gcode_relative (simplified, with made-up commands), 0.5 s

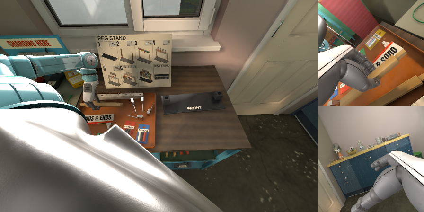R 233 -493 100, 93 16 -34, 25 -93 25, 96, tips 15 -12 123, 21 106 124, 4 106 125. L 205 536 67, 7 3 -100, 79 60 8, 13, tips 15 -33 124, 21 -61 125, 4 -61 125. Base. Head 38 55. Camera 108 44 602, 45 35 -82, 62 -79 0

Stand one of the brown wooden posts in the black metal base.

T2 G91 G1 X44.4 Y-49.6 Z1.9 A8.1 B-18.6 C-2.9 S0.0
